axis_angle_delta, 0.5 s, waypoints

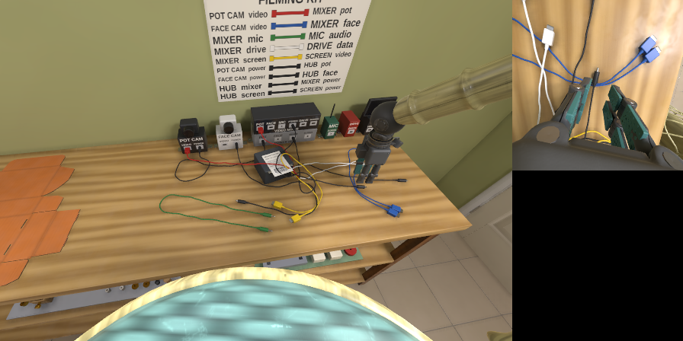R 621 -348 88, 0 -9 -100, -100 4 0, 32. Base. Head 3 48. Camera 128 4 637, 67 3 -75, 5 -100 0

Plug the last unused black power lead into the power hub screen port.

position: 0.8 -1.4 -6.2; rotation: 0.04 0.01 1.00 2.4
